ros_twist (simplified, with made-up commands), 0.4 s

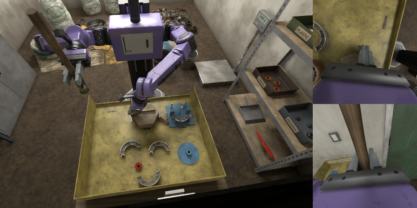R 626 -223 380, 99 2 -14, 2 -100 0, 26. L 589 -67 82, 0 -42 -91, -100 -1 0, 0. Base. Camera 1005 16 756, -56 7 -83, 12 99 0

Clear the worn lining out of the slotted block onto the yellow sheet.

right_twist: {linear: {x: 0.000, y: -0.002, z: -0.001}, angular: {x: 0.00, y: 0.00, z: 0.00}}
right_gripper: {position: 0.017}
left_twist: {linear: {x: 0.000, y: -0.045, z: -0.006}, angular: {x: 0.00, y: 0.00, z: 0.00}}
left_gripper: {position: 0.005}
cmd_vel: {linear: {x: 0.000, y: 0.000}, angular: {z: 0.002}}
